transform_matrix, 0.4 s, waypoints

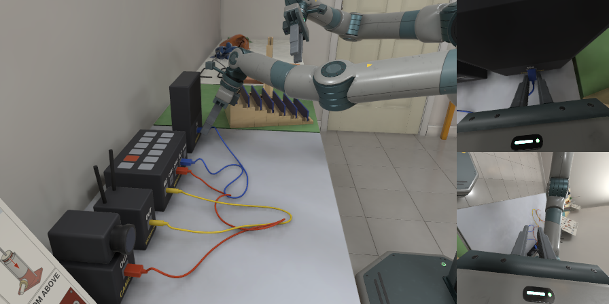R 563 -147 287, 0 84 -54, 38 50 78, 24. L 844 -86 50, 47 1 -88, 1 -100 -1, 20. Base. Camera 618 1048 533, 12 -89 -44, -99 -13 0
right matrix: -0.926 0.376 0.004 0.563 0.205 0.496 0.844 -0.147 0.316 0.783 -0.537 0.287; gripper: 0.024
left matrix: 0.883 0.007 0.470 0.844 0.004 -1.000 0.009 -0.086 0.470 -0.006 -0.883 0.050; gripper: 0.020
base: 0.000 0.000 0.000

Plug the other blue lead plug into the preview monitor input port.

right matrix: -0.926 0.379 0.003 0.566 0.205 0.496 0.844 -0.148 0.318 0.781 -0.537 0.285
left matrix: 0.869 0.010 0.494 0.852 0.009 -1.000 0.005 -0.084 0.494 0.000 -0.869 0.047; gripper: 0.000
